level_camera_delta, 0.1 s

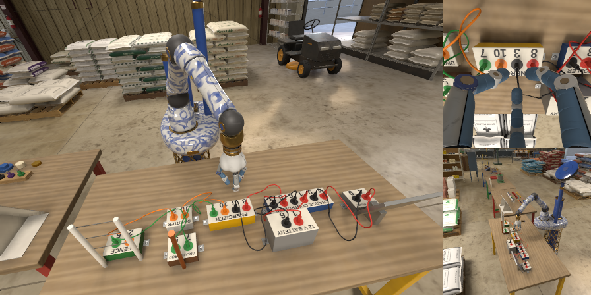R 12 539 504, 0 100 0, 94 0 -34, 28, tips 0 -22 146, 20 11 147, -19 11 147. Base. Camera 714, -3 60 80, 100 6 0

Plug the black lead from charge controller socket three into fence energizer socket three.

R493469541501500501499t500499500i500500500m500501500 B500500500
